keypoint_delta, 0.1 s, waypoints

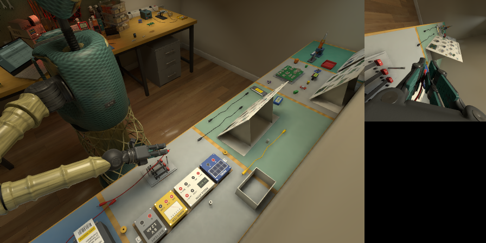R -122 735 510, 78 41 48, 55 -80 -22, 11. Base. Camera 893, -3 73 68, 100 3 0

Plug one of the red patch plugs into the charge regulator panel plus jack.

R528491525499524466488542478 B500500500
